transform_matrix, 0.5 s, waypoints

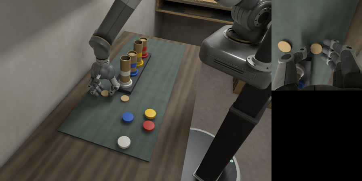R 485 397 32, 1 1 -100, 90 44 1, 37, tips 0 -33 175, 30 30 178, 0 28 178, -30 27 177. Base. Camera -109 875 720, 47 -58 -67, -75 -67 5
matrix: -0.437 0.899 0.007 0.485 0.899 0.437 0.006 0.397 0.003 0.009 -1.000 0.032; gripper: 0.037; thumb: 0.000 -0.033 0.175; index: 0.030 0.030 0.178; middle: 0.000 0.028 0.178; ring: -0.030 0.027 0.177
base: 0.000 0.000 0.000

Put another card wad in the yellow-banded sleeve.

matrix: -0.404 0.915 0.007 0.496 0.915 0.404 0.006 0.391 0.002 0.009 -1.000 0.084; gripper: 0.022; thumb: 0.000 -0.028 0.175; index: 0.030 0.026 0.178; middle: 0.000 0.024 0.177
